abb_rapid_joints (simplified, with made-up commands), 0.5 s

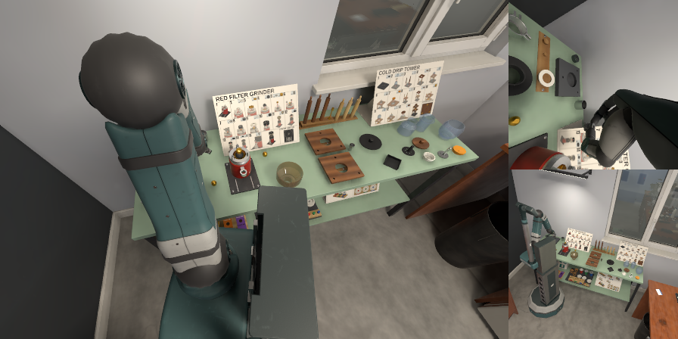R joints 74 12 141 -21 -46, 173 -433 240, -33 -41 -85, 78 -62 0, 2, tips 18 34 106, 18 57 108, 6 44 64. Torso joints 719. Base. Head -86 54. Camera -55 100 861, 4 -58 -81, -100 -7 0
MoveAbsJ [73.7,12.3,141.3,-20.7,-46.1], v10, fine, tool0;
g_MoveTo 2.1;
Set_thumb [17.9,33.7,106.3];
Set_index [18.4,57.0,108.2];
Set_middle [6.5,44.5,64.0];
Set_torso [719.2];
Set_base [0.0,0.0,0.0];
Set_head [-85.9,54.3];

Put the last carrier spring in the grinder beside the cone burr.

MoveAbsJ [88.7,22.6,135.7,-25.6,-46.6], v300, fine, tool0;
g_MoveTo 0.0;
Set_thumb [18.6,36.0,104.6];
Set_index [19.5,53.1,106.1];
Set_middle [6.5,44.5,63.9];
